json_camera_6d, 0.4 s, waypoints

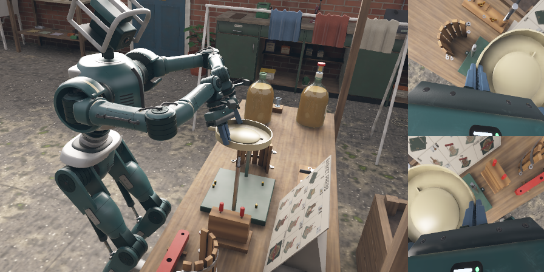R 83 19 1276, 28 94 18, -64 32 -70, 4. L 143 -65 1442, 39 79 46, 7 48 -88, 4. Base. Camera 913, 5 -88 -46
{"right": {"position": [0.083, 0.019, 1.276], "rotation": [0.717, -0.083, -0.692, -0.638, 0.322, -0.700], "gripper": 0.004}, "left": {"position": [0.143, -0.065, 1.442], "rotation": [0.918, -0.374, -0.134, 0.067, 0.478, -0.876], "gripper": 0.004}, "base": [0.000, 0.000, 0.000]}

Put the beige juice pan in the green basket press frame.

{"right": {"position": [0.081, 0.153, 1.354], "rotation": [0.703, -0.122, -0.701, -0.630, 0.352, -0.693], "gripper": 0.000}, "left": {"position": [0.141, 0.069, 1.519], "rotation": [0.901, -0.408, -0.148, 0.062, 0.460, -0.886], "gripper": 0.000}, "base": [0.000, 0.000, 0.000]}
